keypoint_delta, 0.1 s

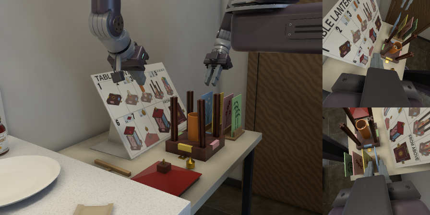R 192 192 1080, -36 78 -51, -82 0 57, 19. L -64 129 807, 28 70 66, 92 -1 -38, 0. Base. Camera 387, -1 26 97, 100 3 0

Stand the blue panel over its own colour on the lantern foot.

R494519494501497498501498498 L500500500504500498496500502 B500500500
